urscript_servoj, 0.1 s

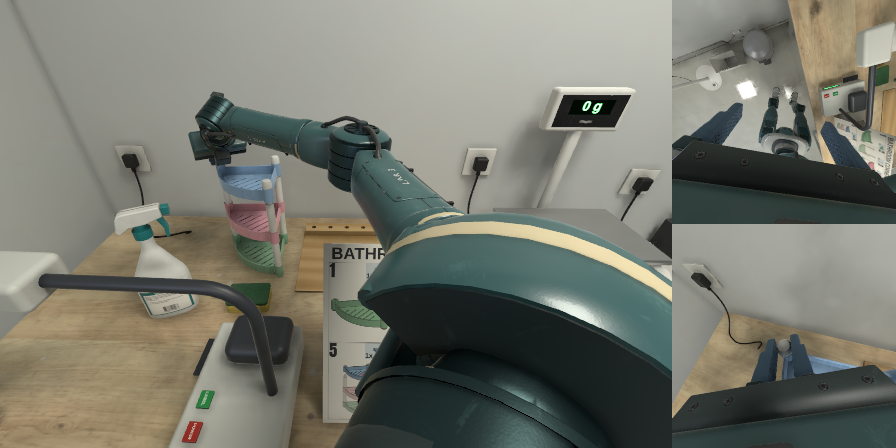R joints 89 49 -85 51 -124 53 44, 701 -540 267, 64 -39 -66, -52 -85 -1, 19. L joints 153 19 -122 79 -34 100 -132, 403 106 516, 0 0 -100, 0 -100 0, 110. Torso joints 502. Base. Head -58 34. Camera 76 -75 568, 43 -70 -57, -85 -52 0
servoj([1.5496, 0.8576, -1.4902, 0.8980, -2.1638, 0.9318, 0.7662]) # right
rq_move(210) # right
servoj([2.6626, 0.3342, -2.1206, 1.3753, -0.5858, 1.7418, -2.3123]) # left
rq_move(0) # left
set_torso([0.502])
set_base([0.000, 0.000, 0.0000])
set_head([-1.0201, 0.6010])

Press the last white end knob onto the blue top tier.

servoj([1.5515, 0.8568, -1.4898, 0.8969, -2.1625, 0.9353, 0.7637]) # right
rq_move(255) # right
servoj([2.6630, 0.3352, -2.1209, 1.3776, -0.5862, 1.7400, -2.3119]) # left
set_base([0.000, 0.000, -0.0001])
set_head([-1.0180, 0.6007])
